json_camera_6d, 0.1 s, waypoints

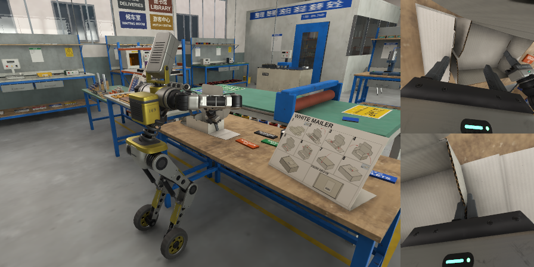R 122 -34 1680, 32 76 57, 65 26 -71, 3. L -46 -170 1822, 29 96 2, 59 -16 -79, 82. Base. Camera 576, -1 -94 -35
{"right": {"position": [0.122, -0.034, 1.680], "rotation": [0.687, -0.599, 0.410, 0.651, 0.258, -0.714], "gripper": 0.003}, "left": {"position": [-0.046, -0.170, 1.822], "rotation": [0.754, -0.239, 0.611, 0.591, -0.158, -0.791], "gripper": 0.082}, "base": [0.000, 0.000, 0.000]}

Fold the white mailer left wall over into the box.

{"right": {"position": [0.121, -0.025, 1.682], "rotation": [0.692, -0.596, 0.406, 0.640, 0.247, -0.728], "gripper": 0.000}, "left": {"position": [-0.038, -0.144, 1.823], "rotation": [0.754, -0.242, 0.611, 0.618, -0.053, -0.784], "gripper": 0.048}, "base": [0.000, 0.000, 0.000]}
